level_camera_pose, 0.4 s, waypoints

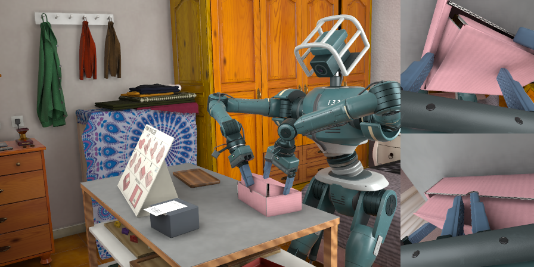R 155 411 1383, 26 88 -40, -29 47 83, 12. L 243 406 1345, -16 94 31, -51 -34 79, 93. Base. Camera 503, -1 16 99, 100 5 0
R539603596526588460471547583012 L561601586484594531449466579093 B500500500

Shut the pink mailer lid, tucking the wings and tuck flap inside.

R537603595533587462474547585012 L560605587488596524444473579094
